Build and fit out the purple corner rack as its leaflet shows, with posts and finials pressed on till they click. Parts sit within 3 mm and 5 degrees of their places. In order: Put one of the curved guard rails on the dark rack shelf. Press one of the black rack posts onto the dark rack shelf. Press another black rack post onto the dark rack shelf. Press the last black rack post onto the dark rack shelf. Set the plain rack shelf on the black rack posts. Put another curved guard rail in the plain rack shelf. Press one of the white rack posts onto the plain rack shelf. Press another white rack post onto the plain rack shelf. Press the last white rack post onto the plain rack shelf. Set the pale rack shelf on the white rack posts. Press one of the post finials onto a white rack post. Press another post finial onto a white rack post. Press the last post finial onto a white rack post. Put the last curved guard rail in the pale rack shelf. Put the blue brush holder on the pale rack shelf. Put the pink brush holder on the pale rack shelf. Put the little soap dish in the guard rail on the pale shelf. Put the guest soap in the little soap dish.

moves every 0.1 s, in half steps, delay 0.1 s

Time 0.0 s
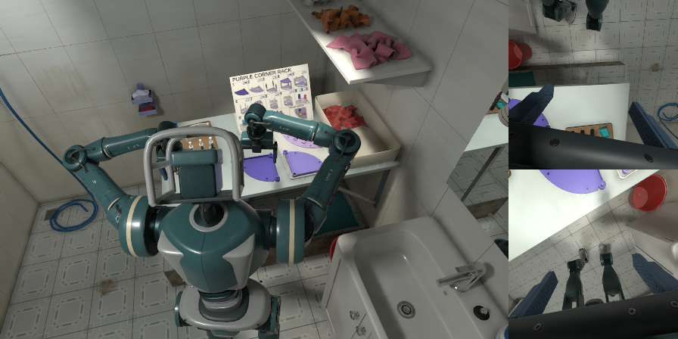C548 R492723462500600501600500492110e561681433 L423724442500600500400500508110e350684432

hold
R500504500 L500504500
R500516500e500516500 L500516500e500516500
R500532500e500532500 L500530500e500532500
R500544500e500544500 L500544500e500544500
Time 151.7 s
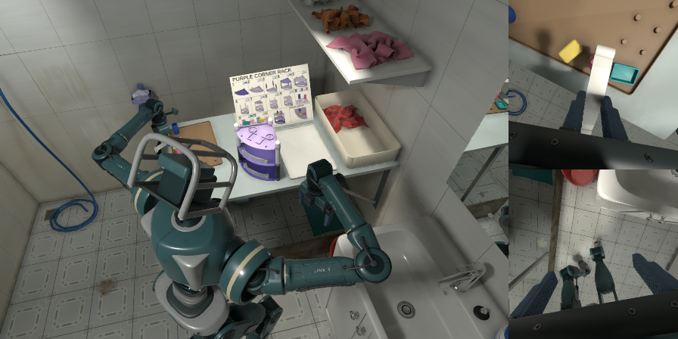C548 R533740411500600500564500423110e560703343 L371765529500600500552500415023e331720459

B438501549
B444501545
B451501540
B462501531
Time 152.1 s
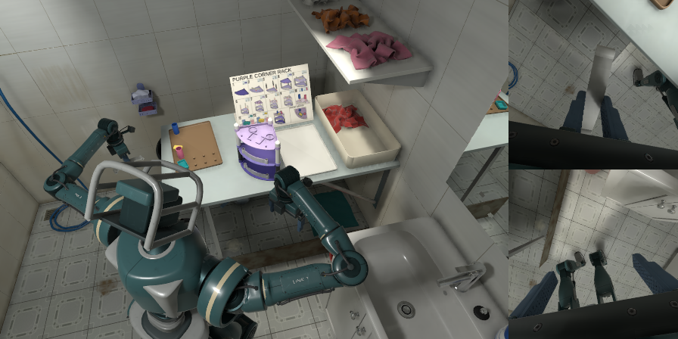C548 R510740405500600501574500433110e546703342 L332765499501600500564500423023e305720425

B473501522
B487501511
hold
hold
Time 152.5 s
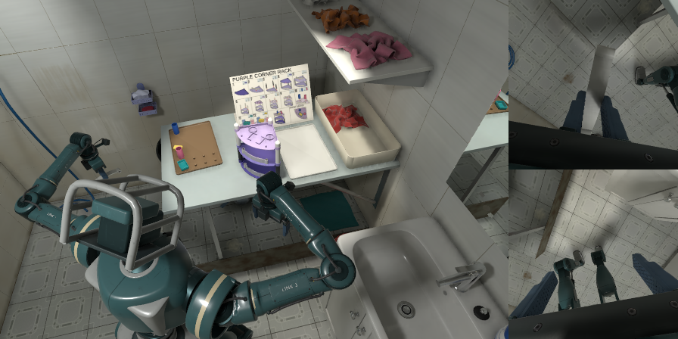C548 R501740401500600501578500437110e542703341 L319765485501600500568500427023e297720414

hold
hold
L502500499
L523502501500502500500
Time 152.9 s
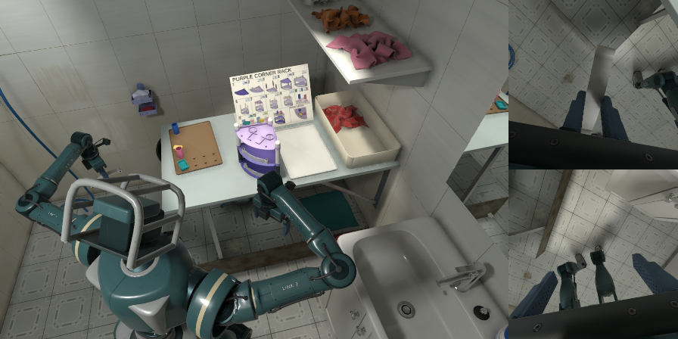C548 R501740402500600501578500437110e543703341 L319765486500600500568500427023e298720415

L547502503500506500500
L574502503500510500500
L594504503500512500500
L610506504500514500500
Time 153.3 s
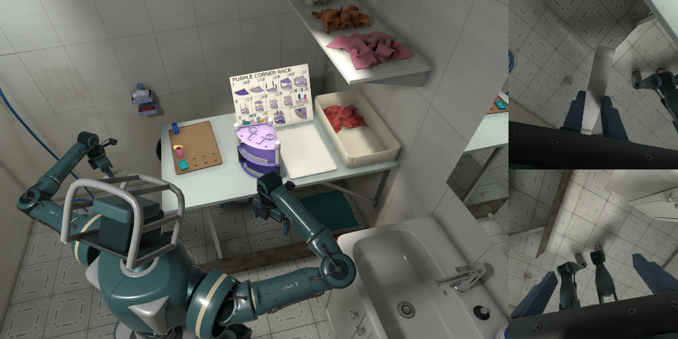C548 R501740402500600501578500437110e543703341 L331766487500600500564500423023e300718420

L621506503500516500500
L624506503500516500500
L624506503500514500500
L624506503500514500500e555482561
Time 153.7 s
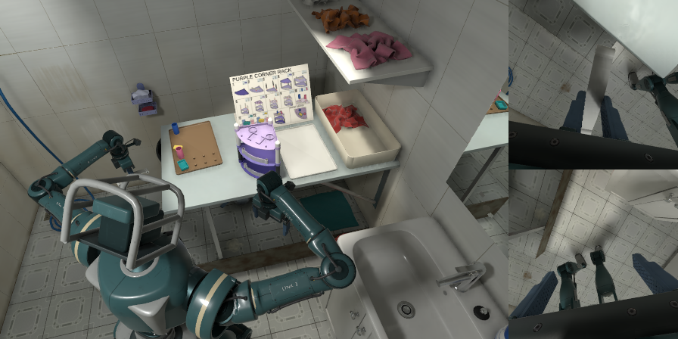C548 R501740402500600501578500437110e543703341 L356767487500600500555500416023e309715432

L624506503500516500500e563478563
L622504504500516500500
L624506503499516498500
L622506504500514497500
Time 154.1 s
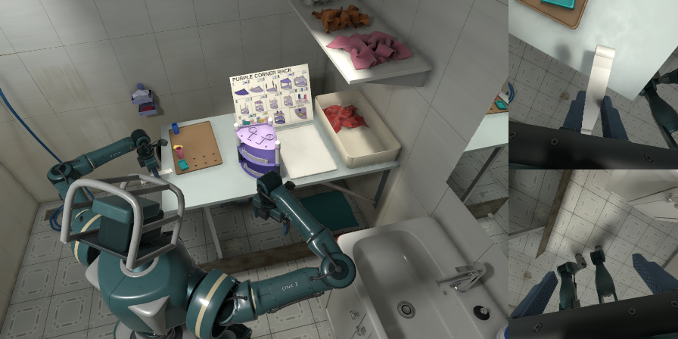C548 R501740402500600501578500437110e543702341 L380768488499600500546500411023e320712443

L625506505502516499500
L624506503502516499500
L625506505502516499500e606490539
L622506504500514500500
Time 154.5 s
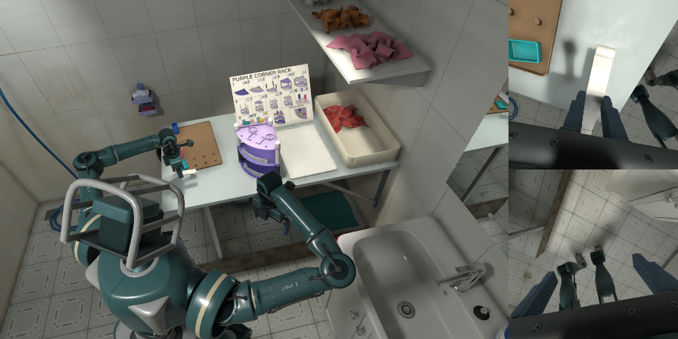C548 R501740402500600501578500437110e543703341 L410770488500600500534500406023e346710456

L622504504500514500500
L617508503502514499500
L604506503502514499500
L581504502502512499500
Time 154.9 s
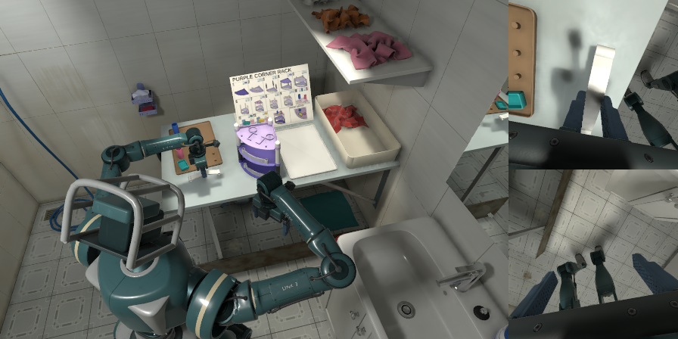C548 R501740402500600501578500437110e543703341 L435772489500600500524500403023e369711459

L558502502502508499500
L531502502
hold
hold
